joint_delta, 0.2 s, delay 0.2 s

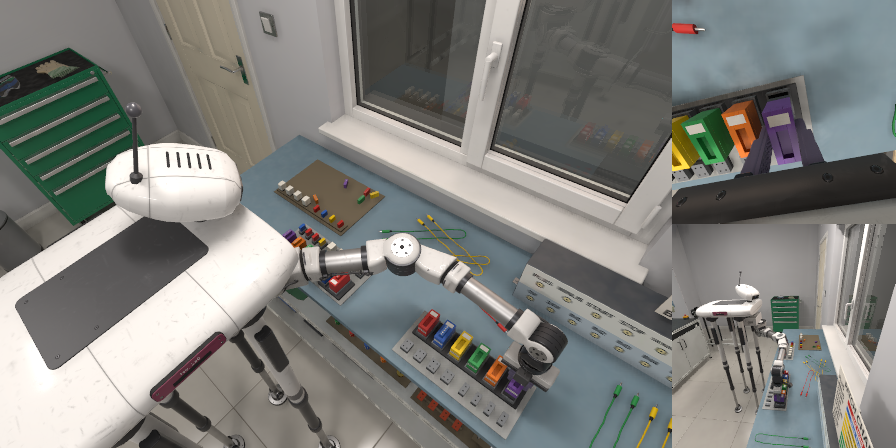R joints 40 97 102 55 78 84 -92, 507 -617 87, 0 0 -100, -1 -100 0, 29. Torso joints 592. Base. Camera 6 -587 1127, 43 51 -75, 67 -73 -10

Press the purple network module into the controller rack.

R503497502493500503503471 B500500500
